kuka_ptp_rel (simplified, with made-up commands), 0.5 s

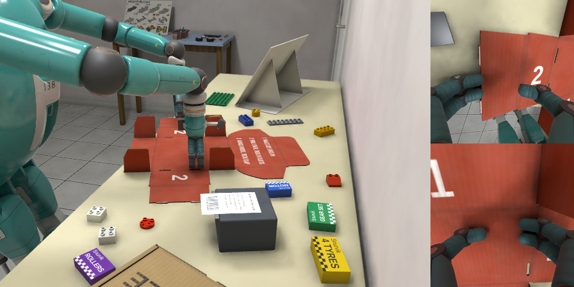R joints 81 31 -79 70 79 -76 147, 527 -76 2, 1 -1 -100, 1 -100 1, 42, tips 0 -30 129, 12 29 130, -12 30 130. L joints 52 63 -51 93 -90 66 -57, 481 243 25, 6 -38 -92, 1 -92 38, 47, tips 0 31 130, 12 -33 132, -12 -34 133. Torso joints 472. Base. Camera 505 -1075 498, 7 91 -40, 100 -7 1

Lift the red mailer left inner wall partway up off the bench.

R: PTP_REL {A1 -0.01, A2 -0.09, A3 -0.01, A4 -0.15, A5 0.02, A6 0.00, A7 -0.07}
R: GRIP(45.2)
R: SET_thumb({thumb_x 0.0, thumb_y -2.0, thumb_z 0.9})
L: PTP_REL {A1 6.63, A2 -0.74, A3 -2.16, A4 4.69, A5 -4.18, A6 6.61, A7 9.86}
L: GRIP(38.5)
L: SET_index({index_x 0.0, index_y -2.1, index_z 0.2})
L: SET_middle({middle_x 0.0, middle_y 3.3, middle_z -2.8})
